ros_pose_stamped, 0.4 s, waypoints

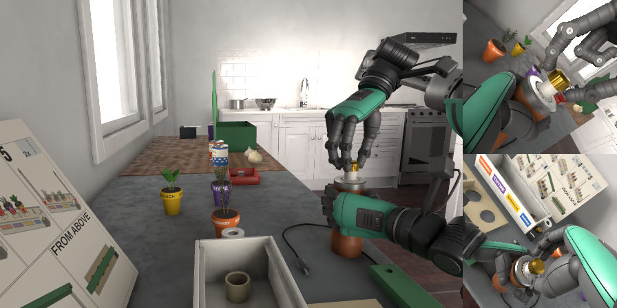R 435 -103 174, 6 1 -100, 89 45 6, 30, tips 14 25 124, 24 69 125, 5 70 125, -10 41 57, -22 41 52. L 430 -147 105, -17 -98 -4, -98 17 0, 9, tips 16 -33 123, 21 -62 124, 4 -53 123, -12 -59 122, -26 -63 108. Base. Camera 683 412 299, -6 -98 -20, -100 6 -1
right_pose: {position: {x: 0.4352, y: -0.1026, z: 0.1744}, orientation: {x: 0.525, y: 0.850, z: 0.021, w: 0.021}}
right_gripper: {position: 0.0297}
right_thumb: {thumb_x: 0.0139, thumb_y: 0.0249, thumb_z: 0.1238}
right_index: {index_x: 0.0235, index_y: 0.0693, index_z: 0.1253}
right_middle: {middle_x: 0.0055, middle_y: 0.0699, middle_z: 0.1254}
right_ring: {ring_x: -0.0100, ring_y: 0.0414, ring_z: 0.0571}
right_little: {little_x: -0.0220, little_y: 0.0412, little_z: 0.0515}
left_pose: {position: {x: 0.4296, y: -0.1465, z: 0.1054}, orientation: {x: 0.461, y: -0.552, z: 0.447, w: 0.531}}
left_gripper: {position: 0.0092}
left_thumb: {thumb_x: 0.0163, thumb_y: -0.0333, thumb_z: 0.1225}
left_index: {index_x: 0.0215, index_y: -0.0617, index_z: 0.1241}
left_middle: {middle_x: 0.0042, middle_y: -0.0534, middle_z: 0.1225}
left_ring: {ring_x: -0.0124, ring_y: -0.0588, ring_z: 0.1218}
left_little: {little_x: -0.0264, little_y: -0.0633, little_z: 0.1081}
base: {forward: 0.0000, left: 0.0000, turn_left: 0.000}

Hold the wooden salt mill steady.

right_pose: {position: {x: 0.4364, y: -0.1032, z: 0.1737}, orientation: {x: 0.172, y: 0.985, z: 0.021, w: 0.007}}
right_gripper: {position: 0.0327}
right_thumb: {thumb_x: 0.0149, thumb_y: 0.0232, thumb_z: 0.1238}
right_index: {index_x: 0.0235, index_y: 0.0706, index_z: 0.1253}
right_middle: {middle_x: 0.0065, middle_y: 0.0707, middle_z: 0.1254}
right_ring: {ring_x: -0.0100, ring_y: 0.0402, ring_z: 0.0640}
right_little: {little_x: -0.0211, little_y: 0.0397, little_z: 0.0573}
left_pose: {position: {x: 0.4305, y: -0.1463, z: 0.1040}, orientation: {x: 0.461, y: -0.551, z: 0.447, w: 0.534}}
left_gripper: {position: 0.0000}
left_thumb: {thumb_x: 0.0163, thumb_y: -0.0488, thumb_z: 0.1182}
left_index: {index_x: 0.0217, index_y: -0.0558, index_z: 0.1225}
left_ring: {ring_x: -0.0124, ring_y: -0.0593, ring_z: 0.1218}
left_little: {little_x: -0.0269, little_y: -0.0606, little_z: 0.1082}
base: {forward: 0.0000, left: 0.0002, turn_left: 0.000}
